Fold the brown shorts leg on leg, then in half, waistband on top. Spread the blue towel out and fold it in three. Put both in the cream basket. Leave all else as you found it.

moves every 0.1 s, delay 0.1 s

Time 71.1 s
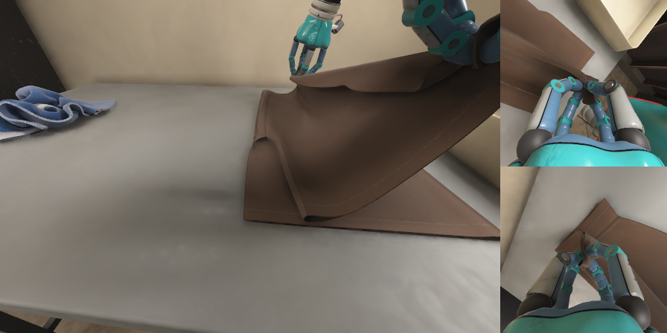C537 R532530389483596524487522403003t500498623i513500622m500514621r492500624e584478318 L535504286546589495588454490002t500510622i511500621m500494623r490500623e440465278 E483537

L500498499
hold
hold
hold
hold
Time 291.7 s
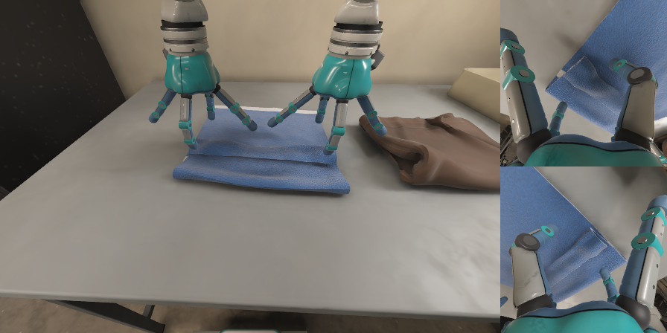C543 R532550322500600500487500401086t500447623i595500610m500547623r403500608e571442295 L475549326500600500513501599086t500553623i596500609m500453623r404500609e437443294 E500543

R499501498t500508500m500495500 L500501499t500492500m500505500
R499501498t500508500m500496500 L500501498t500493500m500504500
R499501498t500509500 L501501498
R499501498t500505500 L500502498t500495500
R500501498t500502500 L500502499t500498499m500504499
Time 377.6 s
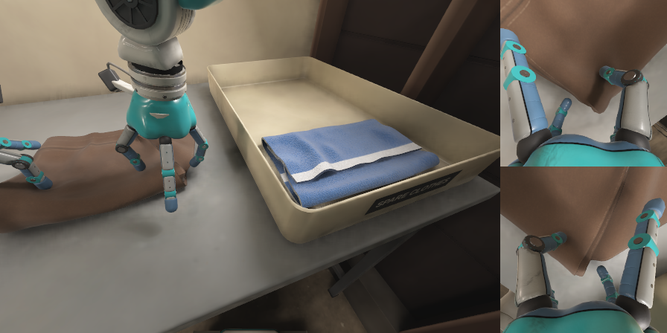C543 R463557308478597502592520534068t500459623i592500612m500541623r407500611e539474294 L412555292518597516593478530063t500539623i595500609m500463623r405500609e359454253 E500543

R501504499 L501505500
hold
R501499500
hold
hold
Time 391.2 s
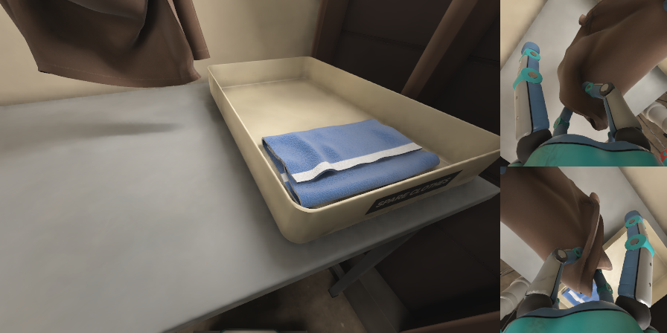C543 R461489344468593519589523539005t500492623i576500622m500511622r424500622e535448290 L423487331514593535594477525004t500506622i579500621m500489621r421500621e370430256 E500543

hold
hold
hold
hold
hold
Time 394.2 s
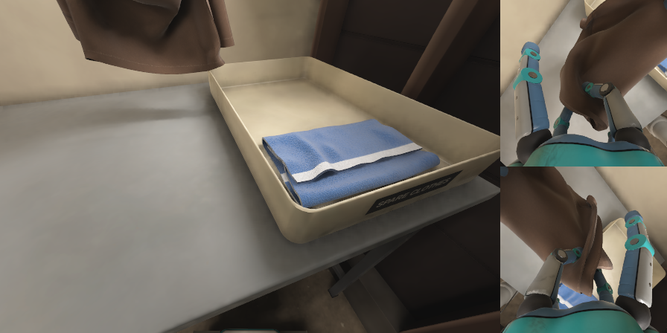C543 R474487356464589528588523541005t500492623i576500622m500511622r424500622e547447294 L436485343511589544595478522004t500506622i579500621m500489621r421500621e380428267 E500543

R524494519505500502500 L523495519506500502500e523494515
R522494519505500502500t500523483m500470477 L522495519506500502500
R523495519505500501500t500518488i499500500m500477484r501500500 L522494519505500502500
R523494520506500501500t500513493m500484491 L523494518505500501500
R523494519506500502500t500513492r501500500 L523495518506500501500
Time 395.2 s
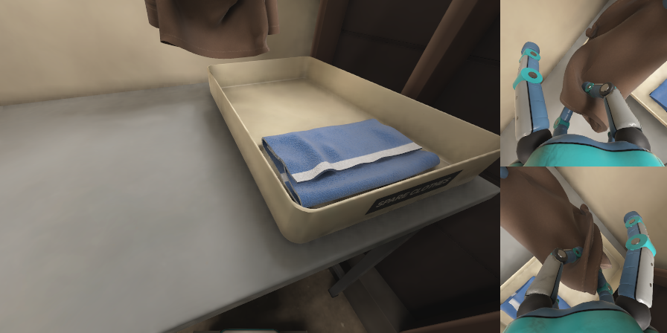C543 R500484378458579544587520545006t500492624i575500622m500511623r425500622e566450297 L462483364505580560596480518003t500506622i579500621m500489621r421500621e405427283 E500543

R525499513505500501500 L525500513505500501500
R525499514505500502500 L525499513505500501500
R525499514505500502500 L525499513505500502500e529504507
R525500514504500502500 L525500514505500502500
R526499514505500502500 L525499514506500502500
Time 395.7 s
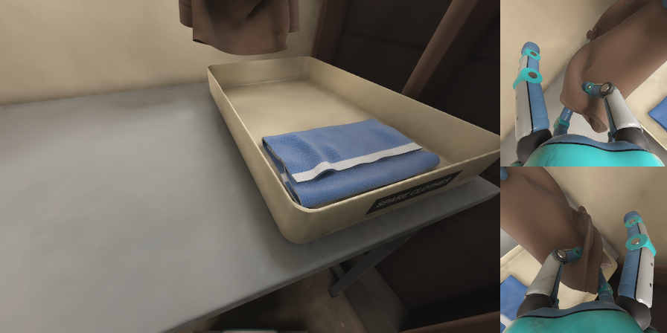C543 R514485386456574551586519547006t500492624i575500622m500511623r425500622e574454297 L475484373503574567597482516003t500506622i579500621m500489621r421500621e420430288 E500543

R525500514505500501500 L524499513506500501500
R525499513505500501500 L524499513505500501500
R525499514505501502500 L525500513505500502500
R525499514505501502500 L526500513505500502500
R525499514505500502500 L525499514505500502500
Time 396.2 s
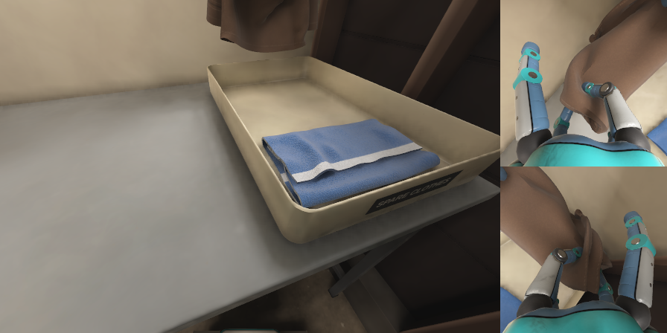C543 R528486395454568558586517548006t500492624i575500622m500511623r425500622e580458297 L489484381501568573597483515003t500506622i579500621m500489621r421500621e436436291 E500543

R523500513505500501500 L522500513505500502500
R513508509503500501500t500515491i501500500m500482489 L513508509504500501500
R503517505502500501500t500517489m500478486r499500500 L503517505503500500500
R498520504502500501500t500519487m500475483 L498521503502500500500
R498520504502500500500t500522485m500472480 L498521503502500501500
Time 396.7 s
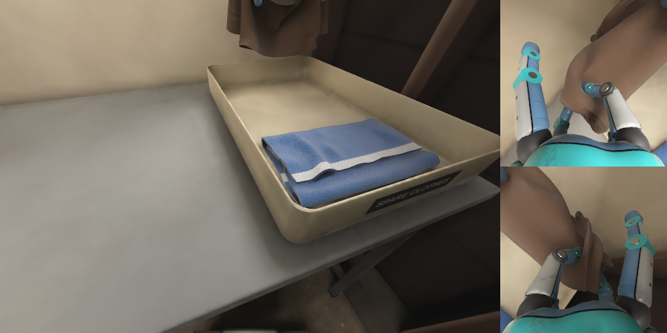C543 R535492400452563561585516549006t500492624i576500622m500511623r425500622e580463298 L497490387499563578598484514003t500506622i579500621m500489621r421500621e448445293 E500543

R499520503502500500500t500524483m500470477 L499520503502500501500
R499521503502500501500t500526481m500468473 L498520503
R498520504502500501500 L497521503502500501500
R498519503 L498519503
R500510501501501500500 L499511501
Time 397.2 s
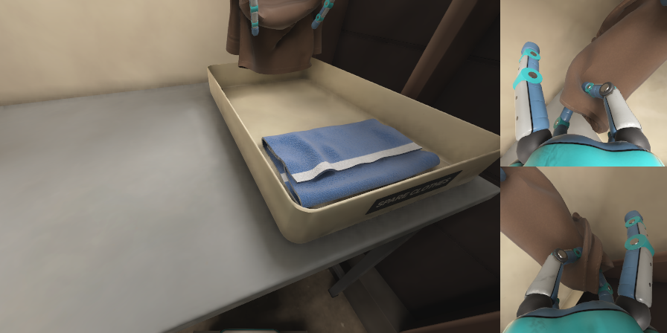C543 R534504403452561563585516550005t500493623i576500622m500511623r424500622e576471298 L496503390499561579598485513003t500506622i579500621m500489621r421500621e450453294 E500543

Rt500525481
R501498498501500500500
R500498499
hold
hold
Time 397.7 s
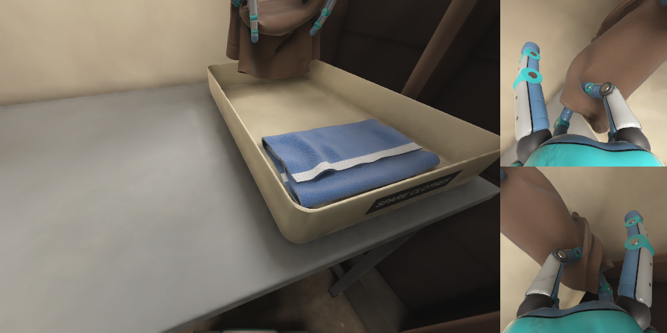C543 R534506404452560564585515550005t500493623i576500622m500511623r424500622e575473298 L496505390499561580598485513003t500506622i579500621m500489621r421500621e450455294 E500543

hold
hold
R501497498
R501496498 L500497498
hold
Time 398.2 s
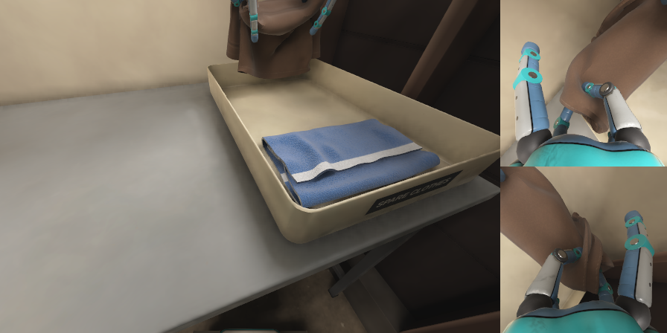C543 R534506403452560564585515550005t500493623i576500622m500511623r424500622e575472298 L496505390499561580598485513004t500506622i579500621m500489621r421500621e450455294 E500543

L499497499
hold
hold
L500498498
hold
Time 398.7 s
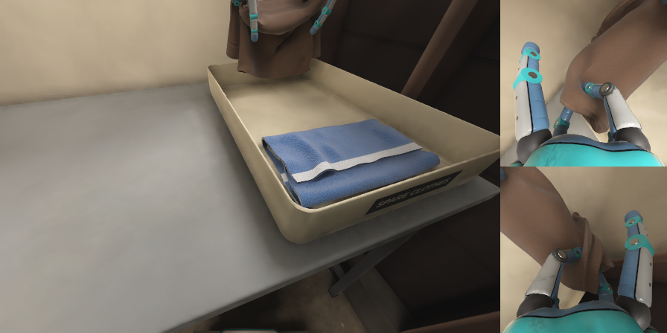C543 R535506403452560564585515550005t500493623i576500622m500511623r424500622e576472298 L496504390499561580598485513004t500506622i579500621m500489621r421500621e450455294 E500543

hold
hold
hold
hold
hold
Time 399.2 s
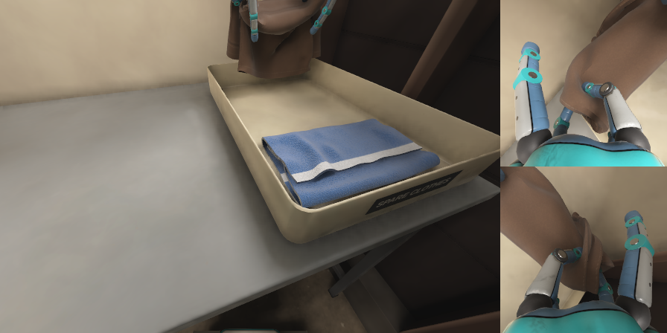C543 R535506403452560564585515550005t500493623i576500622m500511623r424500622e576472298 L496504390499561580598485513004t500506622i579500621m500489621r421500621e450455294 E500543

hold
hold
hold
hold
hold
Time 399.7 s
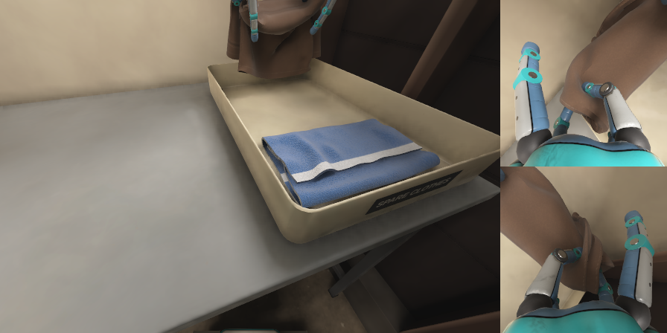C543 R535506403452560564585515550005t500493623i576500622m500511623r424500622e576472298 L496504390499561580598485513004t500506622i579500621m500489621r421500621e450455294 E500543

hold
hold
R500507496500500500500 L499507496
R499517494499500500500 L499517494500500500500
R499521494 L499521494499500499500
R499520493498500499500 L499520493498500499500
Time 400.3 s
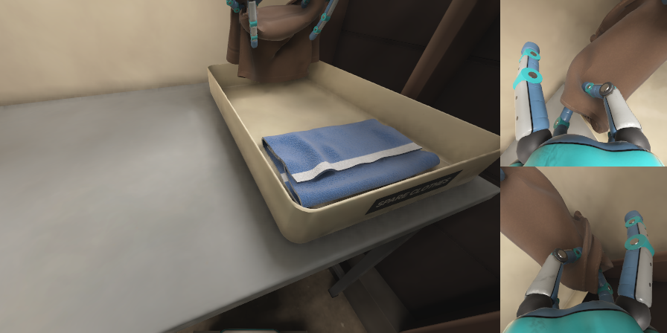C543 R534510402452561563585516550005t500493623i576500622m500511623r424500622e577474298 L495509389499561579598485513004t500506622i579500621m500489621r421500621e449456295 E500543

R502516489496500498500 L501516488495500499500
R505513485493500497500 L504513484493500498500
R506511483491500497500 L505511482492500497500
R506511482491500497500 L505511482491500497500
R506511482491500497500 L505511483491500497500
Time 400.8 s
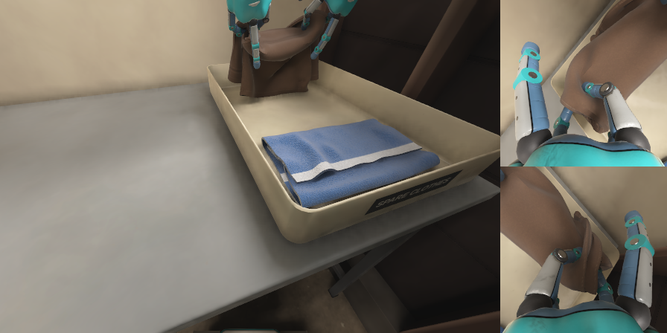C543 R536520396454569557586517548005t500493623i576500622m500511622r424500622e582477297 L497519383501568573597482515004t500506622i579500621m500489621r421500621e447458295 E500543

R506511483491500497500 L505511483491500497500
R506511484491500497500 L505511483491499497500
R505512484491500497500 L504511483491499497500
R505512484492500497500 L505512483491500497500
R506512484492500497500 L505511484492500498500
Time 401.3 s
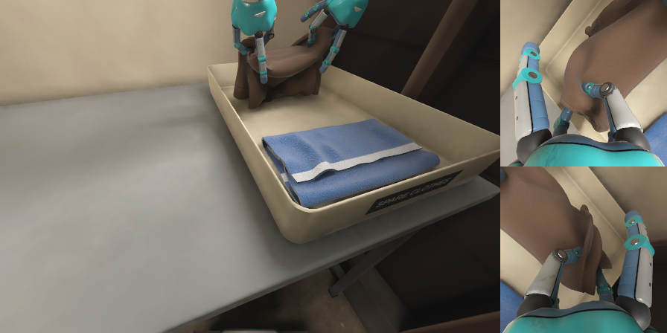C543 R539528387459580544587521545005t500492623i576500622m500511622r424500622e586476296 L500526374505580560596479519004t500506622i579500621m500489621r421500621e446460296 E500543

R506512484491500497500 L505511484492500498500
R506512484491500497500 L505512484491500497500
R505512484492500497500 L504512484491500497500
R505512484492500497500 L504512484491500497500
R505513485491500496500 L504513485491500498500
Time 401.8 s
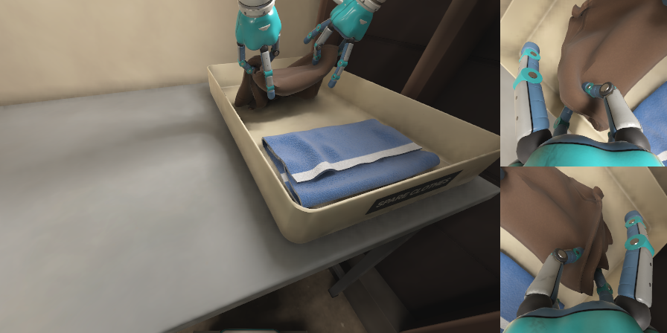C543 R542535379463588531588523541005t500492623i576500622m500511622r424500622e588477296 L503534365510588546595478522003t500506622i579500621m500489621r421500621e445464296 E500543

R505513486491500495500 L504513486491500498500
R504513486491500495500 L505514485490499498500
R505514486491500496500 L505514485490499498500
R505514485491500496500 L505514485490500498500
R505513486492500495500 L504512487491500498500
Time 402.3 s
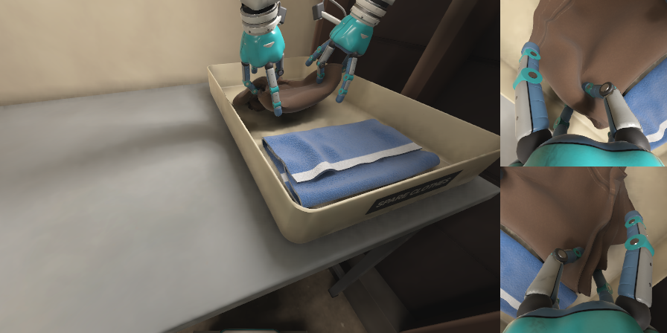C543 R545544370470594515590522537005t500492623i576500622m500511622r424500622e585479296 L506543357514595529594478527003t500506622i579500621m500489621r421500621e446470296 E500543

R503507492495500497500 L502507491495500499500
R501501497 L500501496
hold
hold
hold
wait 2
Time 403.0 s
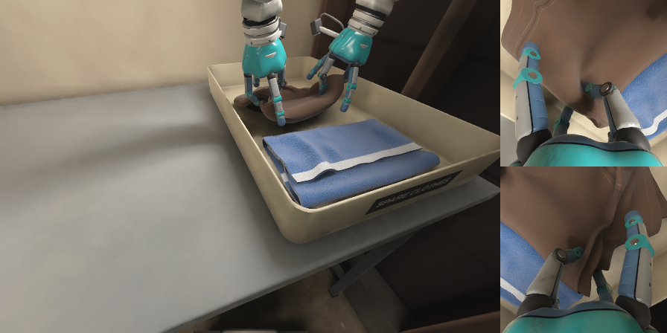C543 R546548367474596507591522535005t500492623i576500622m500511622r424500622e583481296 L507547353516596521593478528004t500506622i579500621m500489621r421500621e447474296 E500543

hold
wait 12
L500499499
R502502497498501499500 L501503497498500500500
R503507495497501498500 L503507495496499500500
R504509495496500497500 L504508494495499499500
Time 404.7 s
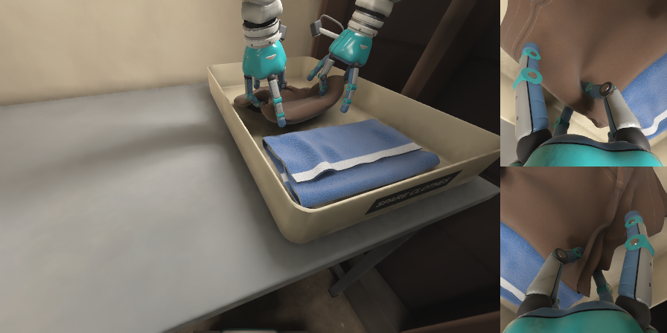C543 R546549366475597505591522534005t500492623i576500622m500511622r424500622e583481296 L507548353516597519593479529003t500506622i579500621m500489621r421500621e447475296 E500543

R505508495496500497500 L504508494496500499500
R504508494496500498500 L503508495496500500500
R504508495497500498500 L503507495496500500500
R502505497 L502504496
R501500498499500499500 L500501498499500500500
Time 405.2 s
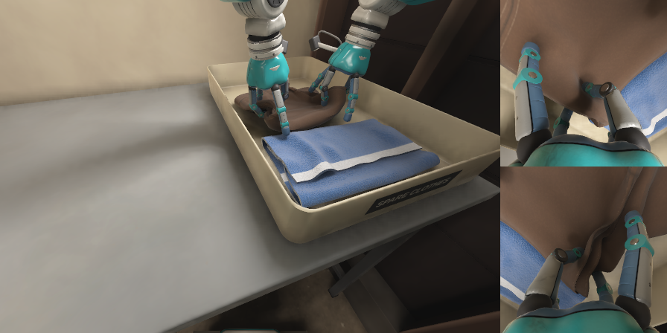C543 R548555364479598499592520533005t500492623i576500622m500510622r424500622e578484297 L509553350517598512593480531004t500506622i579500621m500489621r421500621e452480294 E500543

hold
hold
hold
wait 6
R501499500t500523483i501500499m500471477r499500499 Lt500480485i501500499m500527480r499500499
R502499500501500499500t500504494i508500496m500489491r492500496 L499499498500500501500t500498495i506500496m500509493r494500496
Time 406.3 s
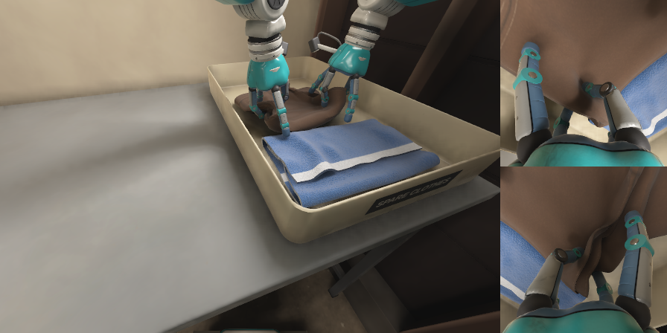C543 R549555364480598498592520533005t500492623i576500622m500510622r424500622e578484297 L509554350517598511593480531004t500506622i579500621m500489621r421500621e453481293 E500543

R503499500501500498500t500477500i513500493m500520501r487500493 L498499498500500502500t500525502i511500493m500481502r489500493
R503498500t500467500i514500491m500536501r486500491 L498498498499500502500t500535501i511500493m500467502r489500493
R502498500501500499500t500467500i510500493m500541501r490500493 Lt500534501i511500492m500463503r489500492
R501498499501500499500t500478499m500525500 L499498499500500501500i509500493m500477501r491500493
R502498499500500498500t500490499i505500496m500510499r495500496 L499498499500500502500m500491500
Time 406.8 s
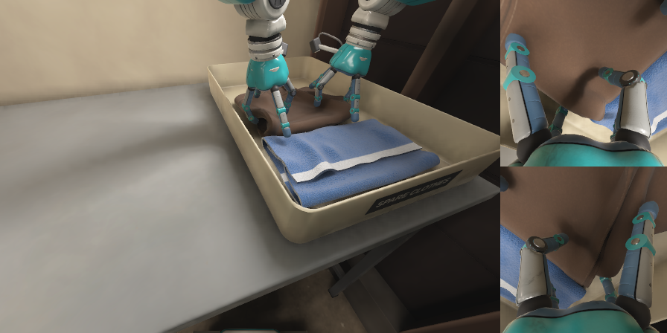C543 R550555364482598500593517533070t500459623i589500615m500542623r411500615e578484297 L509554350515598510593483531068t500541623i592500612m500459623r408500612e454481293 E500543

R502498500t500497500m500501500r496500497 L499498498500500502500t500502500
R502499500501500499500 L498499498
R502499500501500499500i503500497r497500497 L498499499500500502500
R502499499501500498500i503500497r497500497 L498499499
R502498499i503500497r497500497 L499498498500500501500
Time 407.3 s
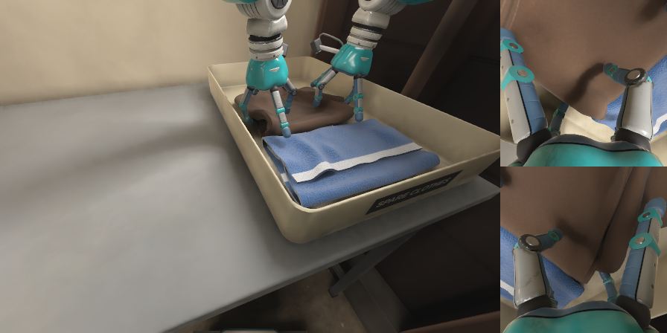C543 R551555365485599501593514533080t500453623i593500612m500547623r407500612e578484297 L508554350511599510594486531077t500545623i597500608m500455623r403500608e455481293 E500543

R502498500501500499500i502500498 L498498499500499501500
R502498500501500499500 L499498499499500502500
R502497500i504500496 L499497499
R502496500501500499500 L500497498500500501500
L499497499
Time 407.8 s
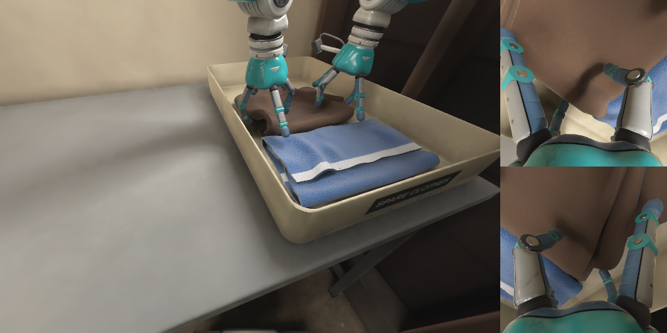C543 R552555365487599502594512533080t500453623i592500613m500547623r408500612e579483297 L507553350509599509594489531077t500545623i597500608m500455623r403500608e456481292 E500543

R501497499 L500496499501500501500
R501496499501500500500 L500496499
R501496500 L500496499
R502496500 L499496499
R501496499501500500500 L499496499
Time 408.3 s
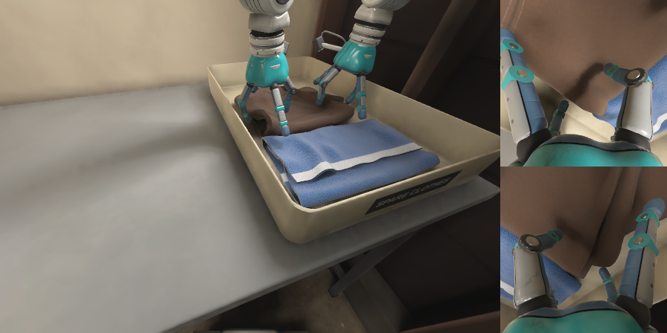C543 R553554365487599503594511533080t500453623i592500612m500547623r408500612e581482297 L507552349508599510594489531077t500545623i597500608m500455623r403500608e455480293 E500543

R501496499 L499497499501500501500
R501495499 L500495499
R501488498501500500500 L500488498
R501480497 L500480497501500501500
R502476496501500500500 L501476496
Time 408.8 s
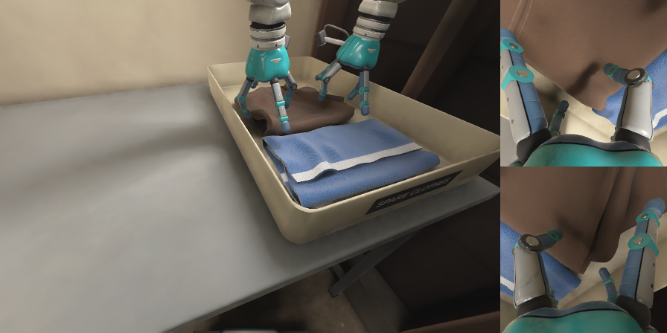C543 R554550365487599505594510534080t500453623i592500612m500547623r408500612e584480296 L507549349507599511594490531077t500545623i597500608m500455623r403500608e454477293 E500543

R501476495501500500500 L501477496501500500500
R501476496502500500500 L501477496501500500500
R501477496 L500477497502499501500
R501477496501500501500 L501476497
R501478497 L501478496501500500500e497482501
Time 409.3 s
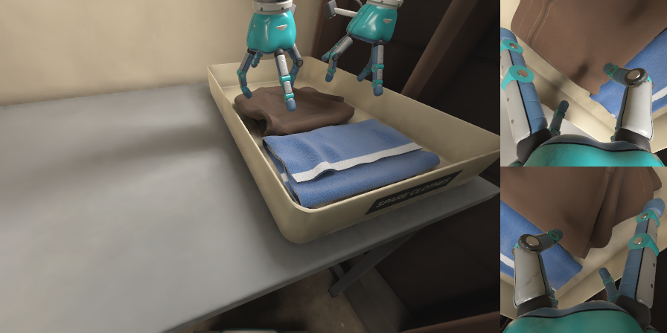C543 R554538363487599507594509534080t500453623i592500612m500547623r408500612e591472295 L507536348505599514594491532077t500545623i597500608m500455623r403500608e450468295 E500543

R500486498 L500486497
hold
hold
hold
hold
hold
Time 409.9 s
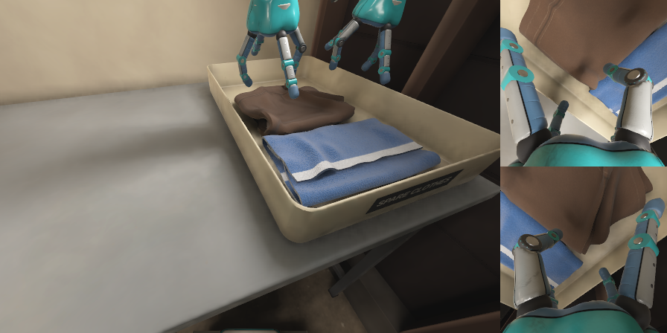C543 R554533363487599508594510534080t500453623i592500612m500547623r408500612e593469295 L507531347505599514594490532077t500545623i597500608m500455623r403500608e449462295 E500543

hold
R500500499 L501499500
hold
hold
R500498499501500500500
hold
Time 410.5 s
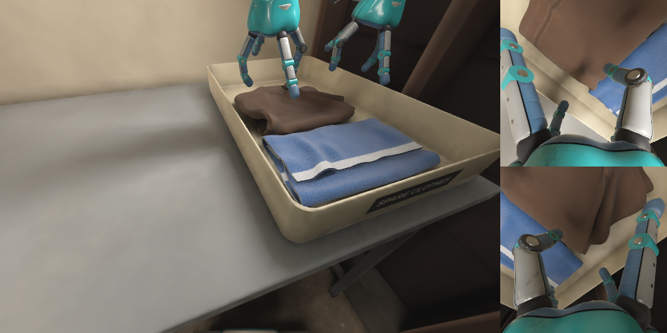C543 R554533363487599508594510534080t500453623i592500612m500547623r408500612e593469295 L508531347505599514594490532077t500545623i597500608m500455623r403500608e449462295 E500543

R497496499t500492500m500508500 L497497498t500509500m500492500
R492492498t500483500m500517500 L491493496t500517500m500483500
R486489497t500477500m500524500 L485489494t500524500m500476500
R483487495t500484500m500519500e494491502 L481487493m500479500
R481485495t500492500e492488502 L479486492t500510500m500487499
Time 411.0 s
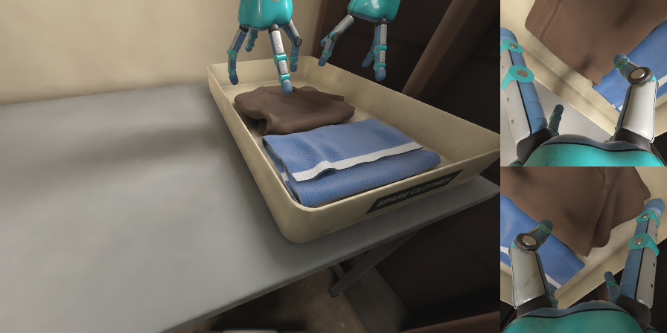C543 R550530362487599508594510534119t500434624i592500612m500566624r407500612e592468295 L503529346506599515594490532116t500565624i597500608m500436624r403500608e444459296 E500543

R480484495t500495500m500504500e490491504 L478484492t500506499
R479483495e490492504 L477483491
R477482495t500499500 L475483491t500501500
R476482495 L474481491
R476482494 L474481490
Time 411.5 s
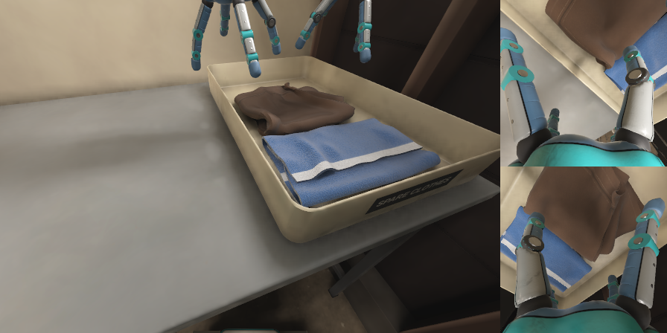C543 R538522360487599509594510534126t500427623i592500612m500573623r407500612e587462296 L490521341506599515594490531126t500573623i597500608m500427623r403500608e429450296 E500543

R476481494 L474482490
R476481494 L474482490
R476482495 L475482490
R478483495 L476483491
R479483495500500500500 L478484492
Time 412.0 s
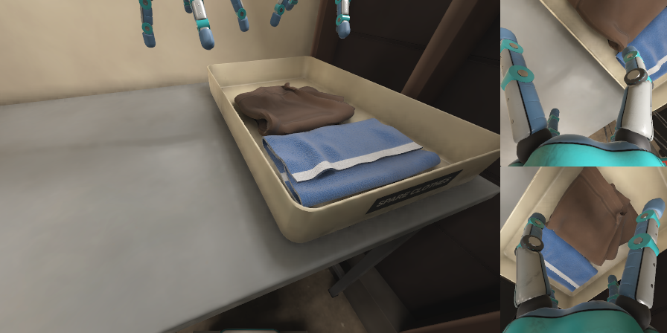C543 R525513358487599508594510534126t500428623i592500612m500573623r407500612e579458298 L476511336506599515594490531126t500573623i597500608m500427623r403500608e414442293 E500543

R481485496 L479485492
R483487496 L481486493
R486488496 L484488494
R490491497 L490492495
L496496497
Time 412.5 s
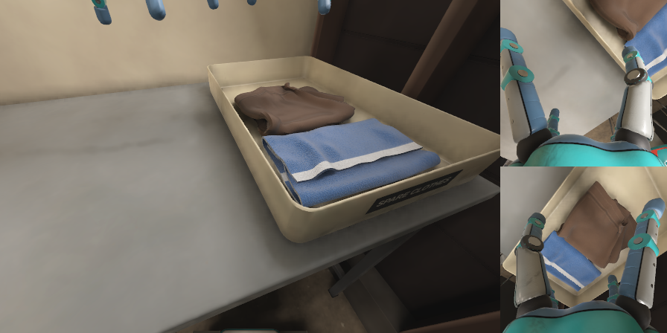C543 R516506356487599508594510534126t500428623i592500612m500573623r407500612e571454298 L466505333506599515594490531126t500573623i597500608m500427623r403500608e403437288 E500543

hold
hold
hold
B497500500
B487500500
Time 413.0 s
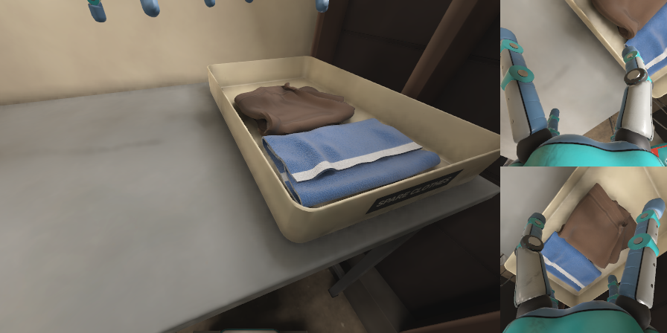C543 R515506356487599508594510534126t500428623i592500612m500573623r407500612e570454298 L465504333505599515594490531126t500573623i597500608m500427623r403500608e402437287 E500543

B474500500
B462500500
B452500500
B445500500
B441500500
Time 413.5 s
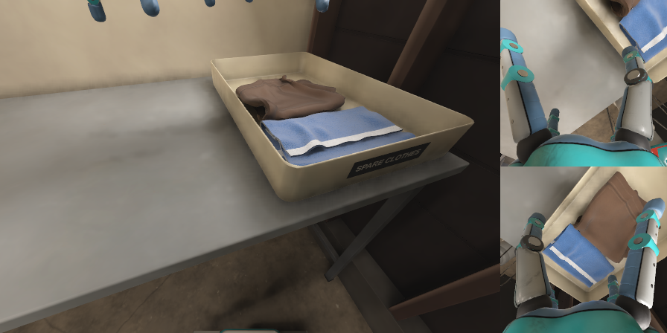C543 R515505356487599508594510534126t500428623i592500612m500573623r407500612e570453301 L465504332505599515594490531126t500573623i597500608m500427623r403500608e402437290 E500543

B440500500
B443500500
B450500500
B460500500
B472500500
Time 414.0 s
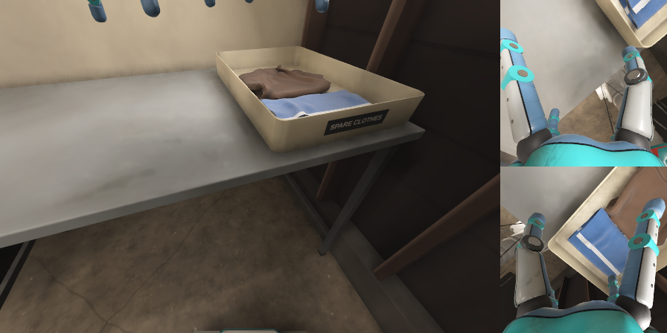C543 R515505356487599509594510534126t500428623i592500612m500573623r407500612e570454301 L465504333505599515594490531126t500573623i597500608m500427623r403500608e402437290 E500543

B486500500
hold
hold
hold
hold
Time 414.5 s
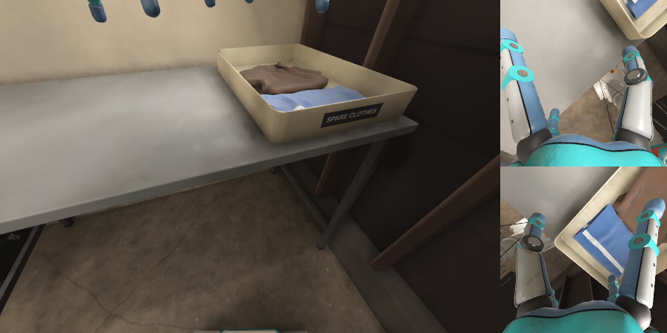C543 R515506356487599508594510534126t500428623i592500612m500573623r407500612e570454297 L465504333505599515594490531126t500573623i597500608m500427623r403500608e402437287 E500543

hold
hold
hold
hold
hold
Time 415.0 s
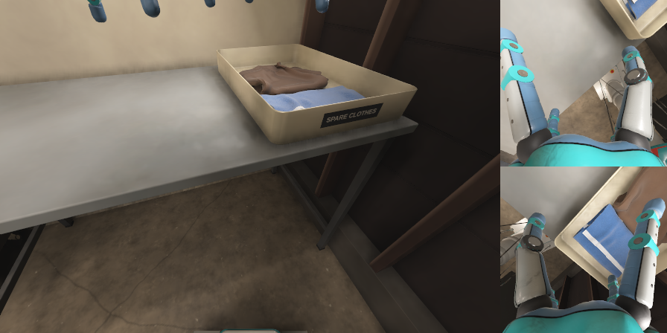C543 R515506356487599508594510534126t500428623i592500612m500573623r407500612e570454298 L465504333505599515594490531126t500573623i597500608m500427623r403500608e402437287 E500543

hold
hold
hold
hold
hold
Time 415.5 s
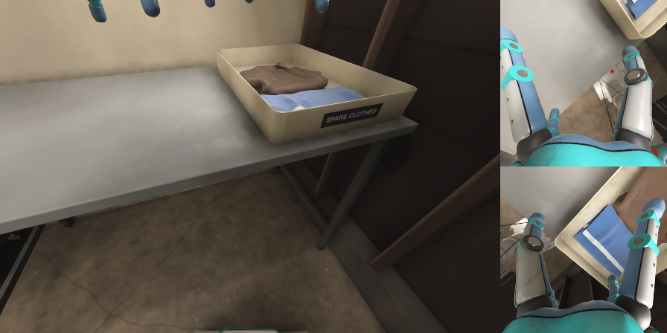C543 R515506356487599508594510534126t500428623i592500612m500573623r407500612e570454298 L465504333505599515594490531126t500573623i597500608m500427623r403500608e402437287 E500543

hold
hold
hold
hold
hold
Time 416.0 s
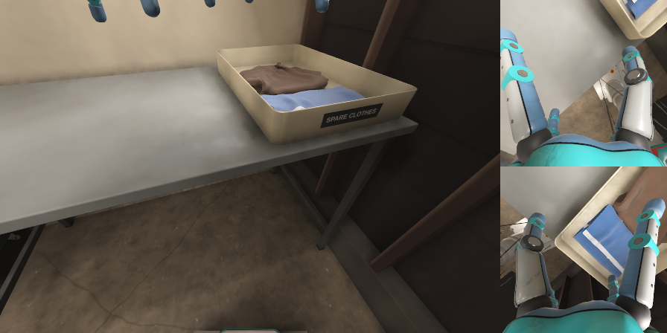C543 R515506356487599508594510534126t500428623i592500612m500573623r407500612e570454298 L465504333505599515594490531126t500573623i597500608m500427623r403500608e402437287 E500543

done
